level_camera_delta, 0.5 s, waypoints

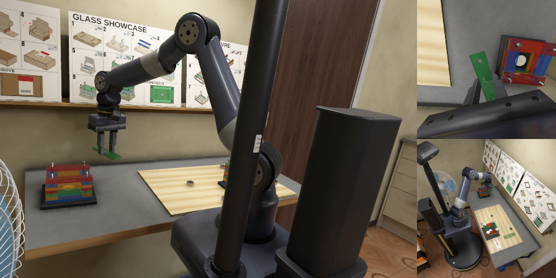R -300 322 901, 0 100 0, -63 0 -78, 29. Base. Camera 463, 3 26 97, 99 -14 0

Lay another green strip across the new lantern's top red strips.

R408506421500538501490 B500500500
